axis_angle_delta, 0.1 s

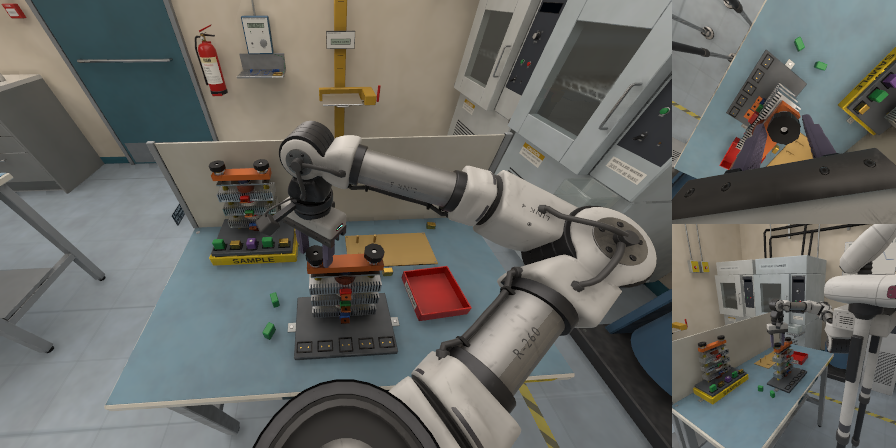R 567 78 257, 0 1 -100, 51 86 0, 50. Base. Camera 252 8 644, 72 7 -69, 9 -100 0

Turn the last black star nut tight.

position: 0.0 0.0 0.0; rotation: 0.00 0.00 1.00 27.5
base: 0.0 0.0 0.0
